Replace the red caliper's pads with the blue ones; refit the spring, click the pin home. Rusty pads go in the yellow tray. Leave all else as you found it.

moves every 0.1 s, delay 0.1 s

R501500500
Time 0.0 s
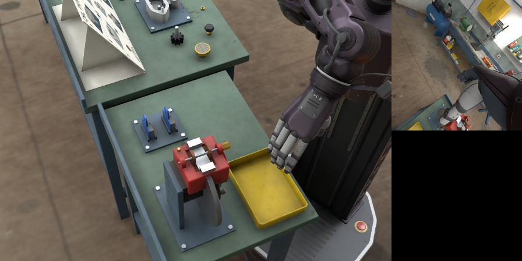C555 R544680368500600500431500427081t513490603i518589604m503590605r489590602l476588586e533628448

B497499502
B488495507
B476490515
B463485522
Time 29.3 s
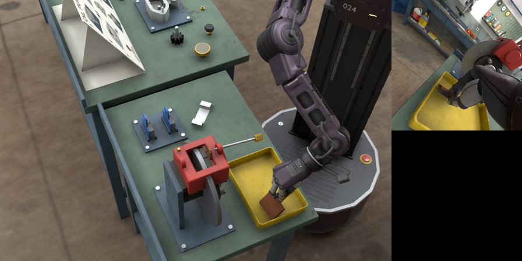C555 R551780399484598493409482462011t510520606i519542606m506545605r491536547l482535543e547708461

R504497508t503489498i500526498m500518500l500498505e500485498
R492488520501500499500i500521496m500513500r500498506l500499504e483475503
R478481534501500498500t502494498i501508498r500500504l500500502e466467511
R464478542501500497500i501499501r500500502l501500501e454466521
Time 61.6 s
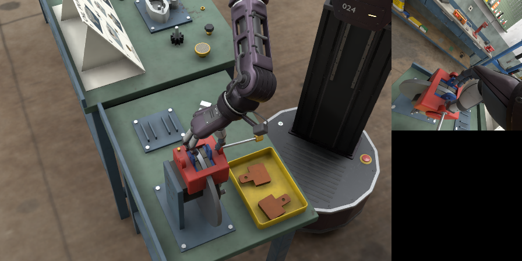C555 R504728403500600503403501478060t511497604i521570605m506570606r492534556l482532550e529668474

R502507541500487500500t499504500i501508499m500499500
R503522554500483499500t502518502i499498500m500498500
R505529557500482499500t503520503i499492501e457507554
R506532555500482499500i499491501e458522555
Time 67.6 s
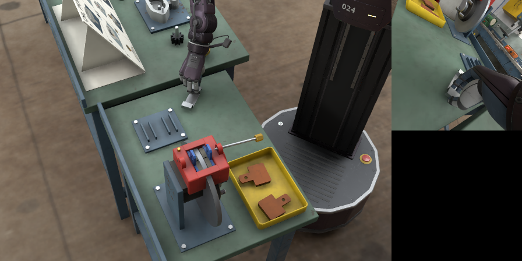C555 R498790498501600500464500407012t513524604i520549606m505549605r492533553l483533548e507699566

R503475491501497502500r500500498l500500498
R506461480500493502500
R509452470501490503500t501512497r500500498l500500498
R509448463501488504500
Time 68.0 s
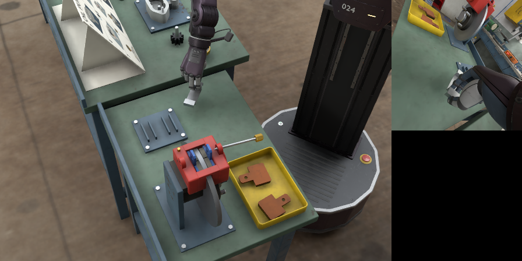C555 R499778492498600500470500405012t513524604i520549606m506549606r492533551l482533546e508697569

R508447460501487504500
R505449457501487504500r500501498l500501499
R503451455500487504500
R501452453500488504500
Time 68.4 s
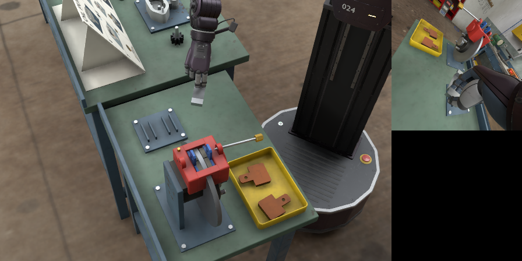C555 R501754473491600501490500400012t513524605i520549606m506549606r492534548l482534544e504695560

R500454451500488504500
R498457450500487504500r500501499l500501499
R497458448499487504500
R496460446499488505500
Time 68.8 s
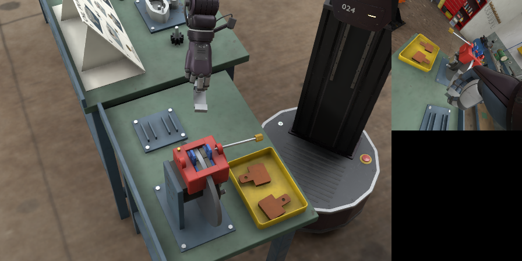C555 R500735452486599499509500400012t513524605i520549606m506549606r492535548l482535543e499691541

R495464446499488505500e499482448
R495467444499488505500
R495470442498488505500r499501499
R497479440498488504500
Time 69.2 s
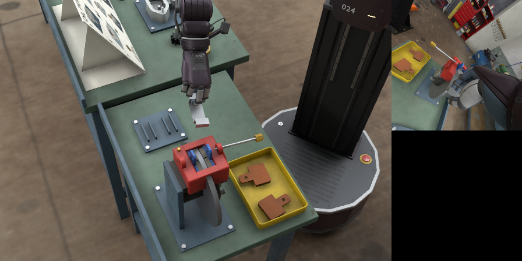C555 R497721428480598495526501404012t513524605i520549606m506549606r492535547l482535543e500684518

R499489444498489504500
R503500457498492503500
R504508474498495503500
R503508490499498502500
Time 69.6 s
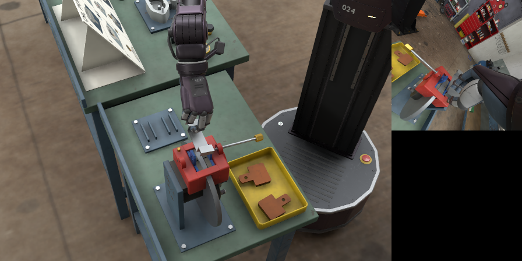C555 R497720409477597491538500408012t513524605i520549606m506549606r491536547l482535543e506685499

hold
hold
hold
Ri498493497
hold
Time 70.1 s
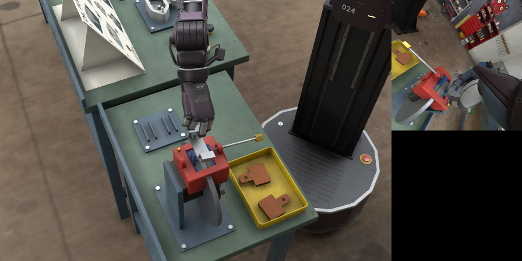C555 R497721408476597490539500408012t513524605i520549606m506549606r491536547l482535543e506685498

hold
hold
hold
R502498501
hold
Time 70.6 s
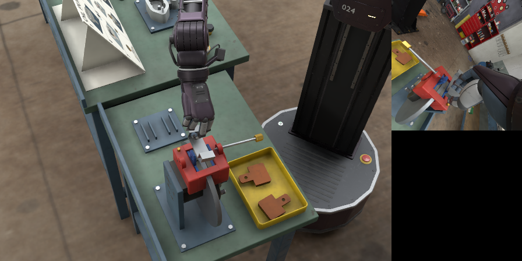C555 R497721409476597490539500408012t513524605i520548605m506548606r491536547l482535543e506685499

hold
hold
R502502499501498500500
R503505498502498499500
R504507498502498499500
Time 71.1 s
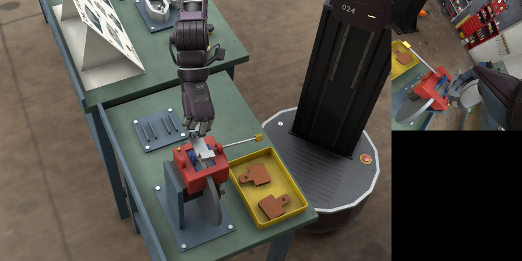C555 R497721409477597491540501408012t513524605i520548605m506548606r491536547l482535543e506685498

R503506499
R503504501
R503503502500500500500
R502503501502500497500
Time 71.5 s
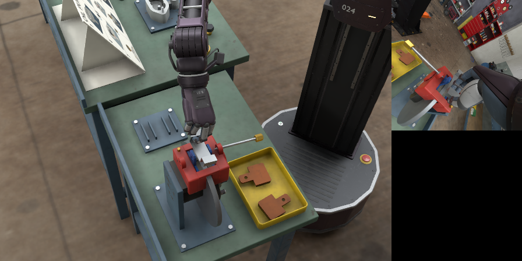C555 R498724408478597492541502409012t513524605i520548605m506548606r491536547l482535543e506687497

R500504500503500494500
R500505499504500491500
R499506500504500491500
R498507500505500491500
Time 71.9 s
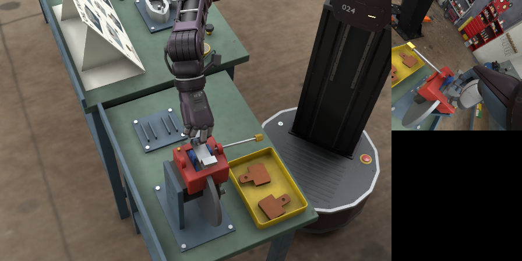C555 R498727408487599497541502409012t513524605i520548605m506548606r491536547l482535543e508689493

R498507500505500492500
R499508499504500493500
R500507499503500495500
R501506499500500497500
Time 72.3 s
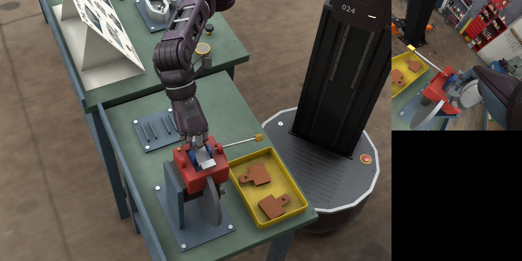C555 R497730408499600503542503409012t513524605i520548605m506548606r491536547l482535543e512691487

R502504500498501498500
R501504501496501498500
R501503502495500498500
R501502502
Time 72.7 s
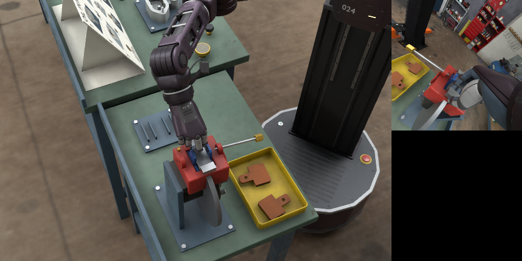C555 R497733408503600500541499409012t513524605i520548605m506548606r491536547l482535543e511694489

hold
hold
Rt501509498i499495499m500495498
Rt500503499i500498499m500498499
Rt500499500i500501500m500501500
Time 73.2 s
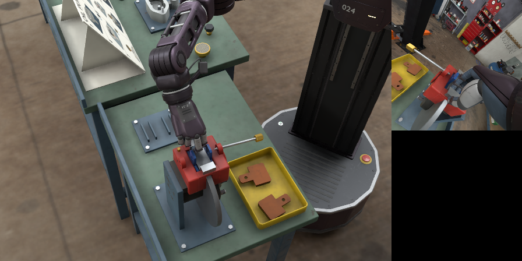C555 R497733408503600498541497409013t513523605i520549606m506549606r491536547l482535543e510694489

Rt500497500i500503500m500503500
Rt500495500i500505500m500505500
Rt500493500i500509500m500511500r500500503l500500501
Rt500497500m500508500r500499503l500498505
Rt500501500r500498506l500499503
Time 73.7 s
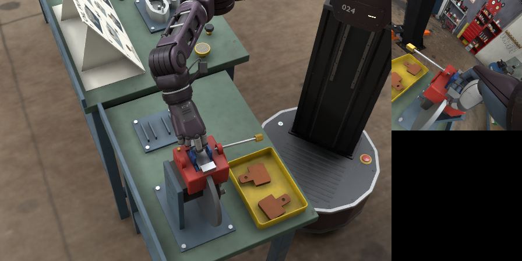C555 R497733408503600498541497409026t513518605i520555605m506556606r491536548l481535544e510694489

Rr500499503
Rl501499502
Rr500500502l501499503
hold
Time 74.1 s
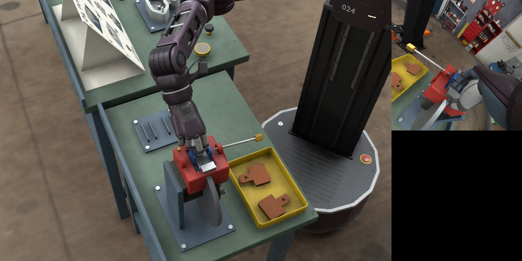C555 R497733408503600498541497409027t513519605i520559606m506559606r491534552l482533547e510694489

R501498501
R501490501r500500502l500500501
R501482500
R502479500e502486500
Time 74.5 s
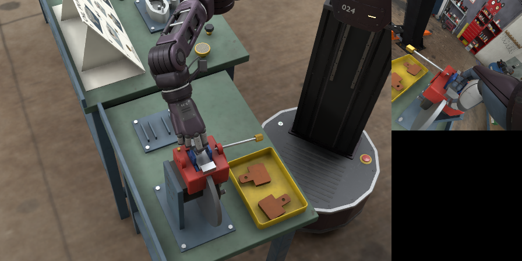C555 R497730408503600498541497409027t513520605i520559606m506559606r491534555l482532550e511692489

R502481501
R501488501
hold
R502499500
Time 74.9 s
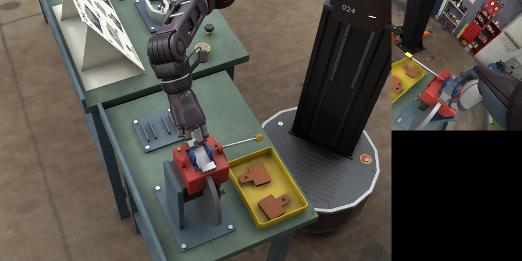C555 R497725408503600498541497409027t513520605i520559606m506559606r491534555l482532550e511689489

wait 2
Rt500497501i500504501m499496498
Rt500488502i498514502m498485488
Rt500478500i495524500m499480474
Rt500474498i494525498m500483466
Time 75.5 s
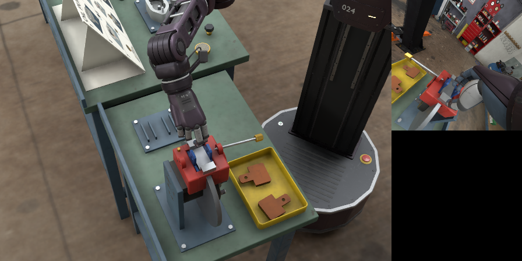C555 R497725408503600498541497409033t513513606i519567607m504550599r491534555l482532550e511689489

Rt500480497i495517496m501492470
Rm501497485
Rm500498494
Rm500500496
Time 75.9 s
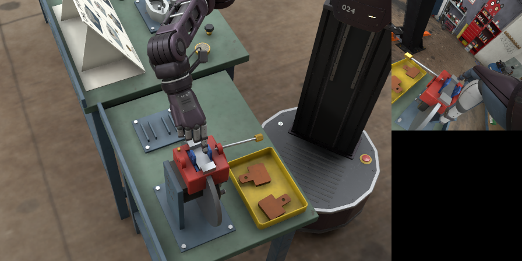C555 R497725408503600498541497409058t513491604i514586605m505537566r491534555l482532550e511689489

R503498501t500504501i499495500
R512493504t500511501i499488500
R525488508t500514501m500500499
R544488512500501501500t500513500
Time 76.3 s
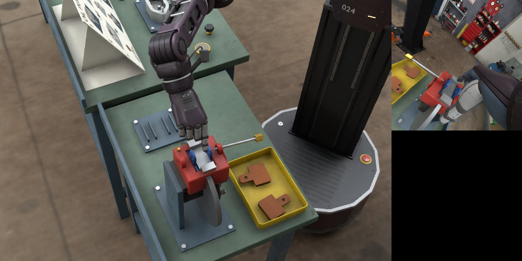C555 R500723409503600498541497409048t513497605i512577607m505537562r491534555l482532550e508687493

R558492513501501502500t500511500i500493499
R565502512501501501500t500505500i500495500
R563511509501501501500t500502500i500499500e497495508
R547517506t500505500i500496500e500497500
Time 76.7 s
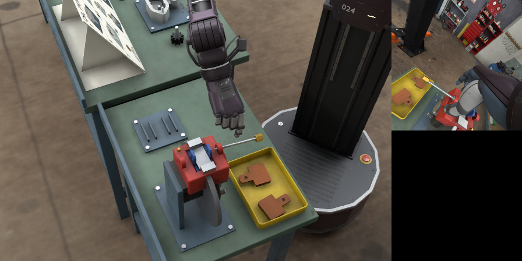C555 R523722414501600499540499408032t513508605i512569605m505537562r491534555l482532550e505685500

R528517503t500503500i500499500e500503499
R513511502i500495500
Ri501500500
Ri500501500
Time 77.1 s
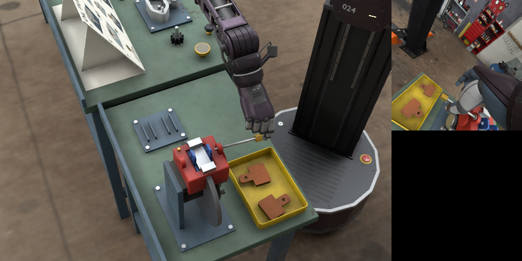C555 R534728415500600499540499408028t513511605i512566605m505537562r491534555l482532550e505686500

hold
Ri500501500
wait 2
R502507500504500502500t500505500i500495500
R503514499507500504500
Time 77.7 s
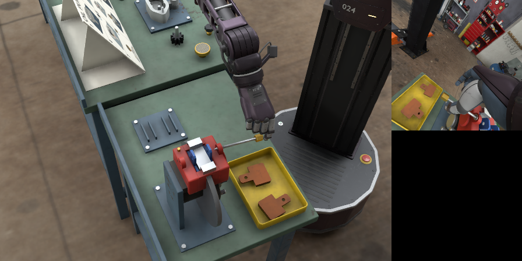C555 R534728415500600500540500408028t513511605i513568605m505537562r491534555l482532550e506686499

R504517498507500504500t500505500i500495500
R503516499506500503500t500505500i500495500
R502513500t500504500i500495500
R501510501t500504500i500495500
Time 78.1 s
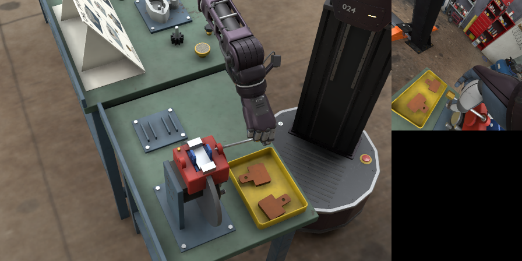C555 R534735414496599510539511409019t513517605i513562605m505537562r491534555l482532550e508687495

R501505501t500505500i500495500
Rt500505500i500495500
R502500500t500505500i500495500
Rt500505500i500495500
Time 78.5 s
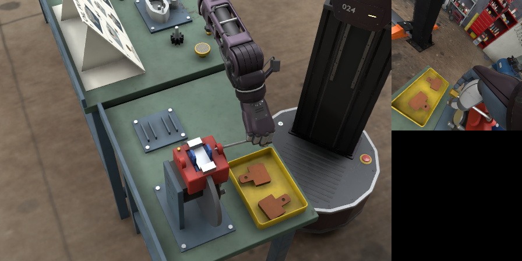C555 R534737415496599510539511409011t513523605i513556605m505537562r491534555l482532550e507688495

Rt500505500i500495500
Rt500505500i500495500
Rt500505500i501494500
Rt500503499i500496499
